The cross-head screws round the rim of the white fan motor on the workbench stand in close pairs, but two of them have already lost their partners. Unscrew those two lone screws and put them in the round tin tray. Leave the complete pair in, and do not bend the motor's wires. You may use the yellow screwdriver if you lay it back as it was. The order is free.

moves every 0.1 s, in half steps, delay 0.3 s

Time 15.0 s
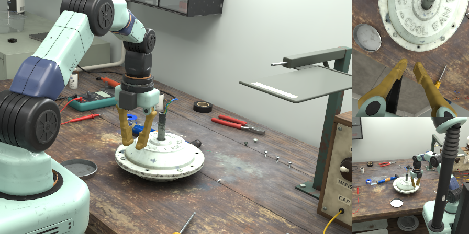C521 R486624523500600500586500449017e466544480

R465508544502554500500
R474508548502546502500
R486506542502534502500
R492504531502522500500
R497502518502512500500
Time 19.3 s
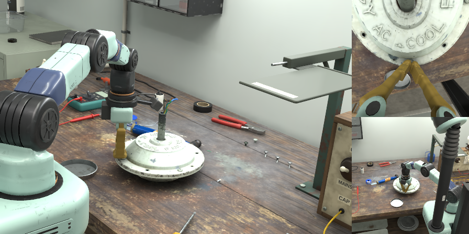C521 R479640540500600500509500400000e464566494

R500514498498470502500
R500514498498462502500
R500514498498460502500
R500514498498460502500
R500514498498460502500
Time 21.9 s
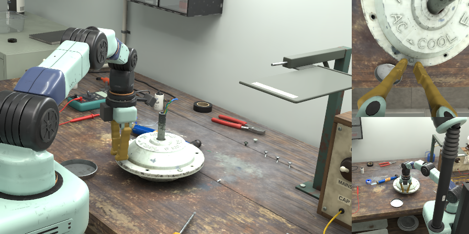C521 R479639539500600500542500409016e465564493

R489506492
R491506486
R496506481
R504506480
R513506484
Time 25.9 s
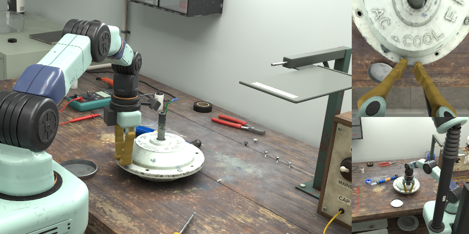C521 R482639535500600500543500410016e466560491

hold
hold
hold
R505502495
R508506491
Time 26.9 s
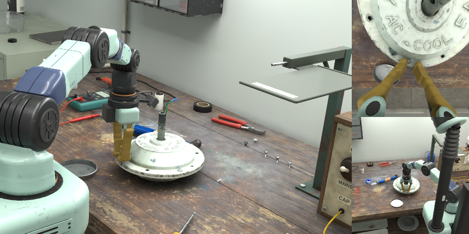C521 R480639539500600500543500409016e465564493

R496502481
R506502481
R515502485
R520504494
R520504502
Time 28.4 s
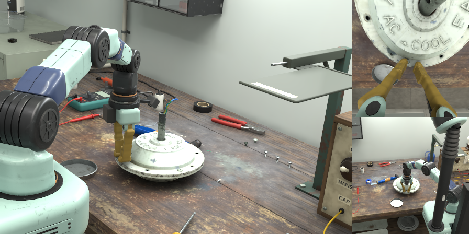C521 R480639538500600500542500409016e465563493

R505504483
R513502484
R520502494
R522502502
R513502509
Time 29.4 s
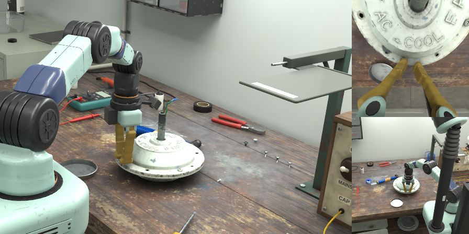C521 R481639536500600500543500409016e466561492

R491506502
R487504495
R488504488
R495504483
R505502483
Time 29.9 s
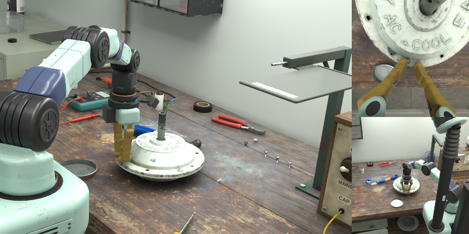C521 R479639538500600500542500409016e464562492

R513502486
R519502496
R520502504
R511500508
R502498511
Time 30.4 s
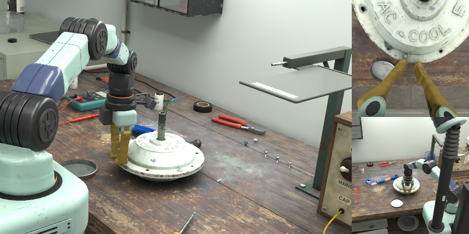C521 R479639535500600500543500410016e465559491

R498498512
R493500513
R493504513
R494506509
R491506502
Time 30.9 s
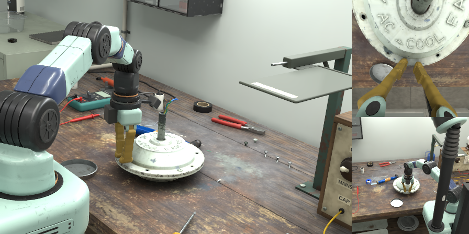C521 R481639537500600500542500409016e465562492

R489504496
R490502488
R495502483
R505502483
R515500487
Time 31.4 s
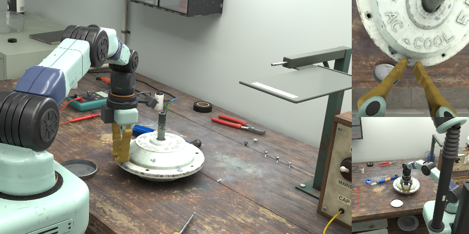C521 R479639538501600500543500410016e464561492

R520502494
R520502502
R513498505
R505494507
R490492520
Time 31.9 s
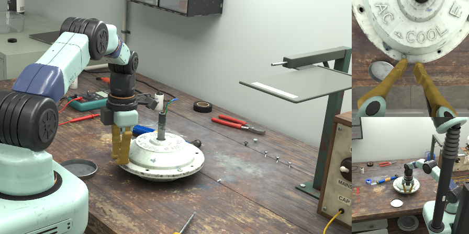C521 R480639535500600500543500410016e465560491

R480496531
R483500523
hold
R500500502
hold
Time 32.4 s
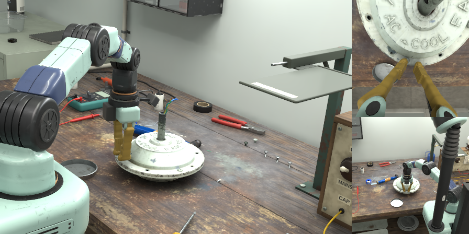C521 R479638539501600500543500410016e464564493

hold
R502502500500508500500
R504506501500516500500
R504508503500520500500
R502508502500520500500
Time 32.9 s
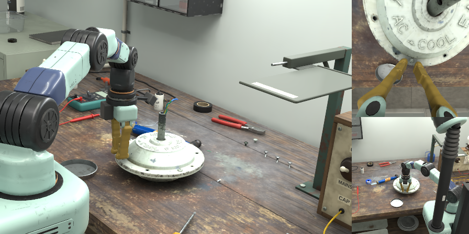C521 R479638540500600500542500409016e464565493

R502506500
R500506500
hold
R500502500
R500502500500500500493
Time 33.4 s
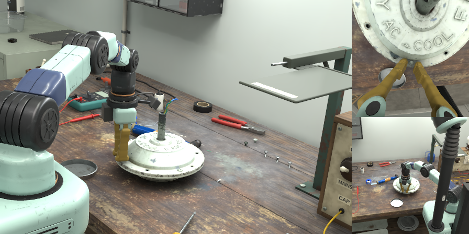C521 R479640540500600500529500404016e465567494

hold
hold
hold
R500500500500500500497
hold
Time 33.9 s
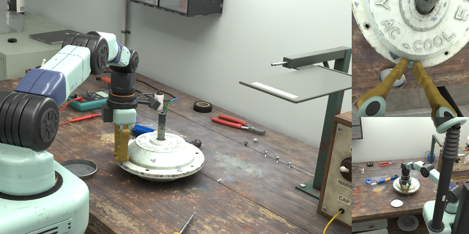C521 R479640540500600500529500404010e465567494

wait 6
R500498500
R500496500
R500496500
R502496500
R502494500
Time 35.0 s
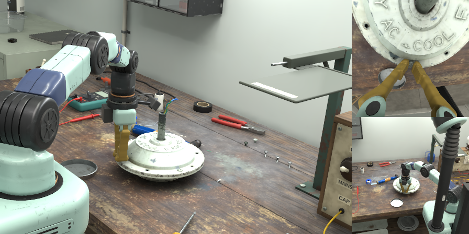C521 R479640540500600500529500404009e464566494

R500494500
hold
hold
hold
R496494499
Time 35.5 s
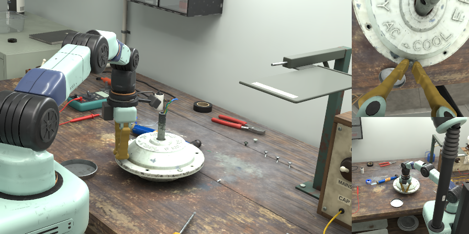C521 R479639540500600500529500404009e464566494

R490488500502500500500
R473488501504498499500
R455492501509494498500
R433500501517488497500
R419508498523486498500
R420512495525484499500
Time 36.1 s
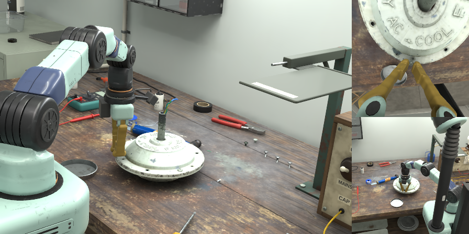C521 R475637541501600502530502405009e461560492

R432514493525482499500
R454512493520486500500
R476508495516490501500
R490502498
R496500497502498500500
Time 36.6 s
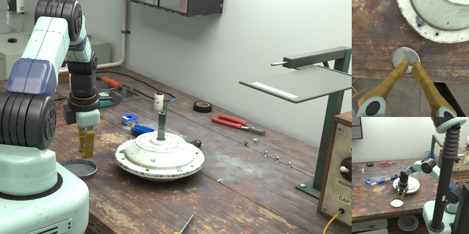C521 R458639540502598520542517411009e453550488

hold
R500500500
hold
R502506502
R501516506
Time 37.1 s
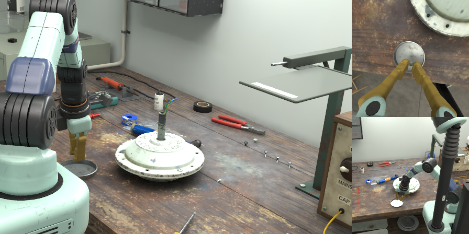C521 R454640539501596527546524414009e451548487

R502528511
R501538515
R502536513
R501524506
R500510502502500500511
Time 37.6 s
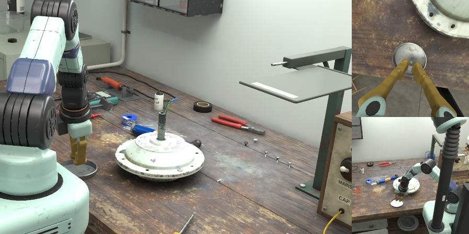C521 R455646541501596527546523414009e452552490

hold
hold
hold
hold
hold
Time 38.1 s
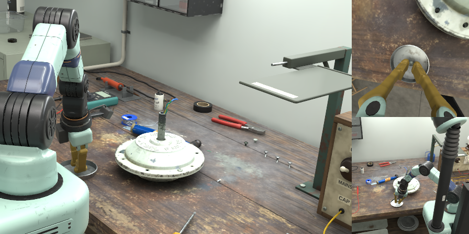C521 R455649542501596528546524414020e452555491

hold
hold
hold
hold
hold
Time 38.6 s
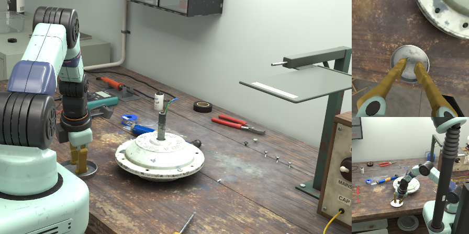C521 R455649542501596528546524414020e452555491

hold
R500492498500500500496
R503482496500498498500
R509470485499490496500
R518458471497482493500
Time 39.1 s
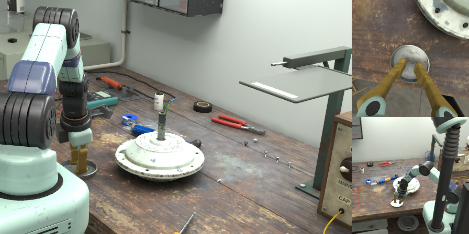C521 R455648542501596528546524414020e452554491

R530448453494472491500
R538442440492460486500
R548444434489450484500
R556452433487444481500
R562460445487440481500
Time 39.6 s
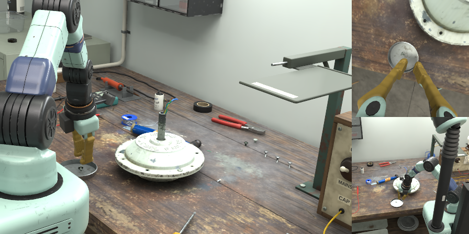C521 R460637533503597526564518425016e454543483

R565466458487438481500
R570472475485436483500
R579478493485436485500
R590482507484436487500
R601488516486438487500
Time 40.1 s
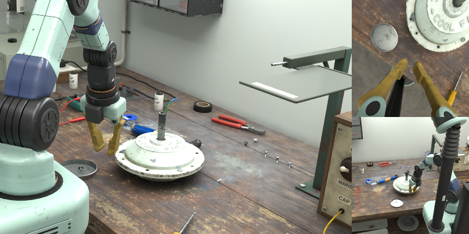C521 R476626521506598518595501468016e460536473

R610494519486438489500
R615502518488438489500
R607508515489444492500
R594512510491452494500
R571512504493464495500
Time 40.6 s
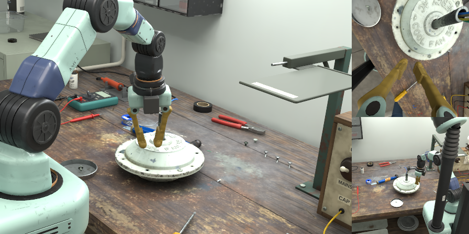C521 R502623524506599510596492525016e472547479

R547510501496478497500
R524504501498488498500
hold
R502500500
hold
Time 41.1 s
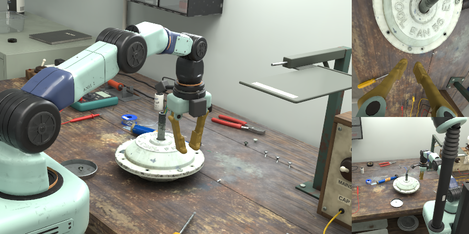C521 R518626525506600506585492552016e482563483

hold
R498514502
R493530505
R488548508500502502500
R486554509
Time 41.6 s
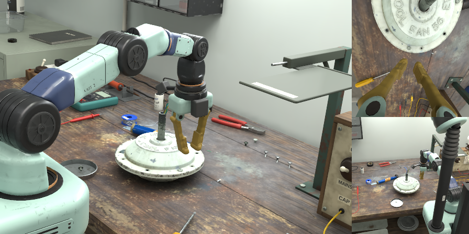C521 R518627526506600506585491552016e482563483

R488544508500500502500
R493528505
R500512502500500500500
hold
hold
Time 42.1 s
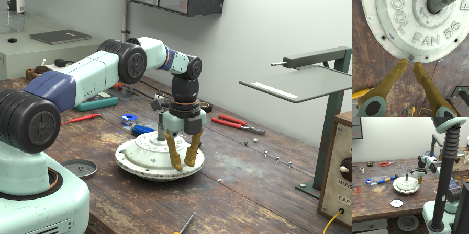C521 R515638528505600505585493551016e482567485

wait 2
R500500500
R498504500
R498506500
R500508500
R500508500
R500506500
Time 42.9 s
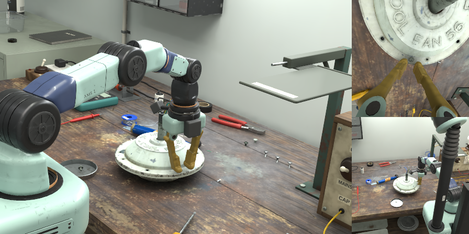C521 R515639527505600505586493551016e482568485

R500506500
R500508500
R500510500
R500500500
hold
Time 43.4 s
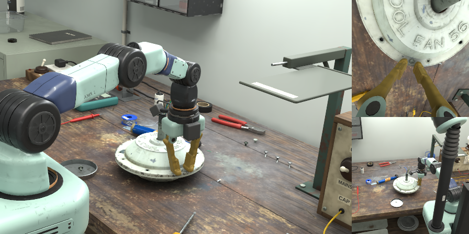C521 R515640528505600505585493551016e482569485

hold
hold
hold
hold
R497496504501514504484
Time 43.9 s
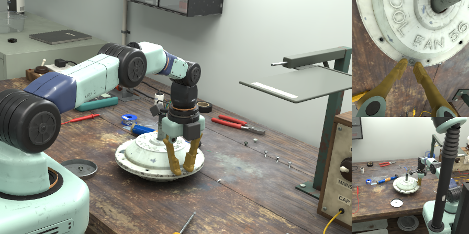C521 R515640528505600505585493551016e482569485

R497492506505528507500
R497494504505534505500
R498498500502532502500
R498500500500530500500
R498500500500528500500
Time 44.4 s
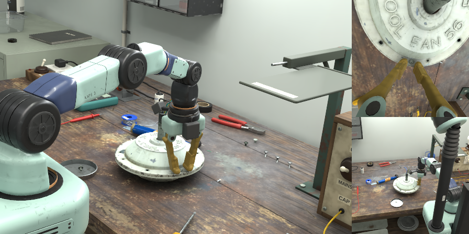C521 R515639528503600507592495540016e482569485

R498506500500518500500
R500514500
R500516500
R500512500500496500500
R502514500500484502500
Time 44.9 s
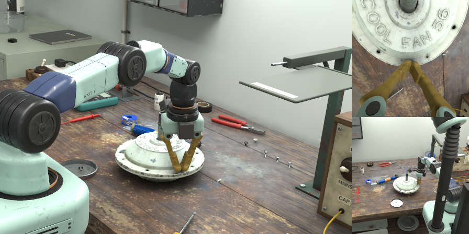C521 R514640528504600506598495519000e482569486

R502514500498470502500
R502514500498462500500
R502514500498460500500
R504514501498460500500
R504514501498462502500
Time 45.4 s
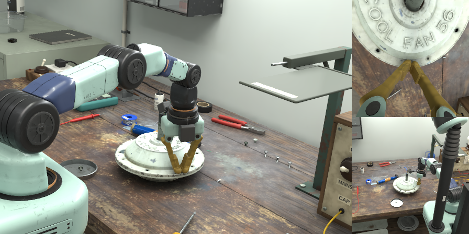C521 R514640528503600507595495532000e482570485

R502514500498462502500
R502514502498460500500
R502514502498460500500
R502512502498462500500
R504500501498476500500
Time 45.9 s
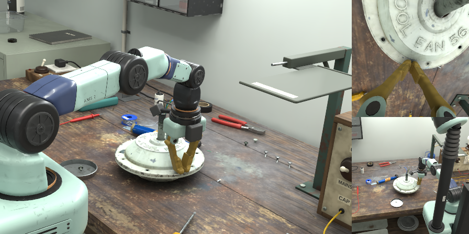C521 R515640528501600508578495562000e483573485

R504490499498492502510
R502488498500512500500
R499492496500526500500
R497496495500532500500
R498500498500532500500
